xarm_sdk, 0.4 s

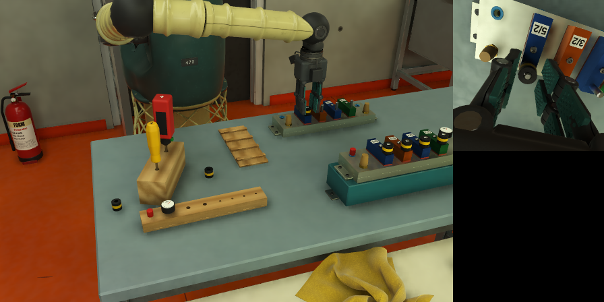R 587 268 88, 0 0 -100, 3 100 0, 30. Base. Camera 1681 -320 677, -82 25 -52, 30 95 -2
arm.set_servo_cartesian([587.0, 268.4, 88.2, 179.7, 0.2, 178.1])
arm.set_gripper_position(230)
base.move(0.0, 0.0, 0.0)

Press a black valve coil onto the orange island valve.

arm.set_servo_cartesian([589.3, 262.3, 106.2, 179.8, 0.2, 178.2])
